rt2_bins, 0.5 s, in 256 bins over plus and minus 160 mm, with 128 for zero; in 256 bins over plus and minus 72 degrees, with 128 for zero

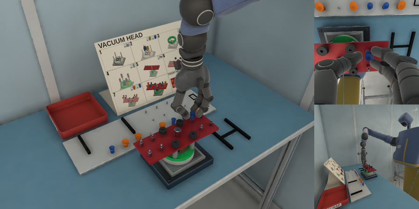R 670 -154 168, -1 -7 -100, 3 -100 7, 16, tips 0 -20 177, 15 18 178, -15 18 178. Base. Camera 101 261 755, 70 -35 -63, -45 -89 0

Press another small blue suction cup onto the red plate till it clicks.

0 160 126 142 128 127 104 227 128 128 128 128 128 128 128 128 128 128 128 128
